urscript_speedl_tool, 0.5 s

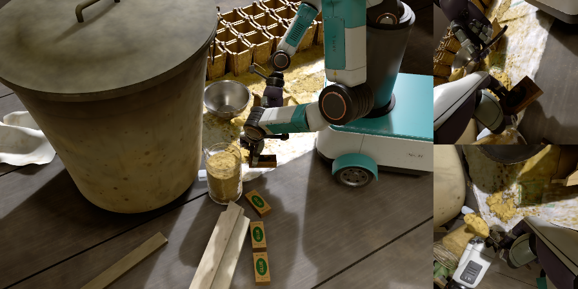R 109 1055 1094, -22 8 -97, -5 99 9, 0, tips 15 41 121, 23 54 121, 6 55 122, -8 29 64, -17 31 56. L 74 1129 1000, -12 95 -27, -2 -27 -96, 36, tips 15 -19 122, 24 -71 123, 6 -71 122, -8 -28 65, -16 -31 57. Camera 1204, -3 72 69, 100 4 0

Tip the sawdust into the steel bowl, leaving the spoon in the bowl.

speedl(in_tool([0.001, -0.069, 0.097, 0.02, 0.02, 0.00]), a=5) # right
rq_move(255) # right
set_thumb([0.000, 0.000, 0.000]) # right
set_index([0.000, 0.000, 0.000]) # right
set_middle([0.000, 0.000, 0.000]) # right
set_ring([0.000, 0.000, 0.000]) # right
set_little([0.000, 0.000, 0.000]) # right
speedl(in_tool([0.083, 0.179, 0.029, 0.18, 0.03, -0.10]), a=5) # left
rq_move(195) # left
set_thumb([0.000, 0.000, 0.000]) # left
set_index([0.000, 0.000, 0.000]) # left
set_middle([0.000, 0.000, 0.000]) # left
set_ring([0.000, 0.000, 0.000]) # left
set_little([0.000, 0.000, 0.000]) # left
